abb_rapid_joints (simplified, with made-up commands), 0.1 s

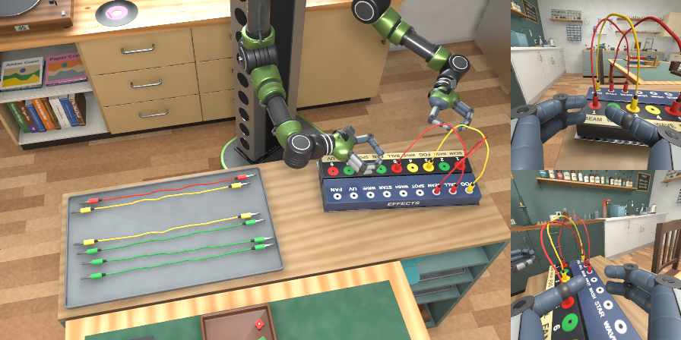R joints 24 -9 97 83 -93 1, 529 -177 166, 86 49 -14, 50 -87 3, 22, tips 0 -21 130, 12 19 130, -12 19 130. L joints 12 1 76 84 -85 -11, 584 117 110, 82 -56 -11, -57 -82 -7, 22, tips 0 20 129, 12 -19 130, -12 -19 130. Torso joints 635. Base. Camera 923 -993 1269, -44 39 -81, 67 74 0
T_ROB_R: MoveAbsJ [23.6,-9.3,97.0,82.8,-93.1,1.0], v10, fine, tool0;
T_ROB_R: g_MoveTo 22.3;
T_ROB_R: Set_thumb [0.0,-20.5,129.8];
T_ROB_R: Set_index [11.5,18.9,130.4];
T_ROB_R: Set_middle [-11.5,18.8,130.2];
T_ROB_L: MoveAbsJ [12.3,0.8,76.4,83.6,-85.3,-11.4], v10, fine, tool0;
T_ROB_L: g_MoveTo 22.3;
T_ROB_L: Set_thumb [0.0,20.1,129.5];
T_ROB_L: Set_index [11.5,-19.3,130.4];
T_ROB_L: Set_middle [-11.5,-19.2,130.4];
Set_torso [635.0];
Set_base [0.0,0.0,0.0];

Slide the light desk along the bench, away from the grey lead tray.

T_ROB_R: MoveAbsJ [23.6,-9.3,96.9,82.8,-93.1,1.0], v10, fine, tool0;
T_ROB_R: Set_thumb [0.0,-20.6,129.7];
T_ROB_R: Set_index [11.5,19.4,130.4];
T_ROB_R: Set_middle [-11.5,19.1,130.2];
T_ROB_L: MoveAbsJ [15.6,-4.0,88.7,82.9,-89.4,-4.5], v500, fine, tool0;
T_ROB_L: g_MoveTo 22.2;
T_ROB_L: Set_thumb [0.0,20.4,129.3];
T_ROB_L: Set_index [11.5,-19.2,130.4];
T_ROB_L: Set_middle [-11.5,-19.1,130.5];
Set_base [0.0,-0.2,0.0];
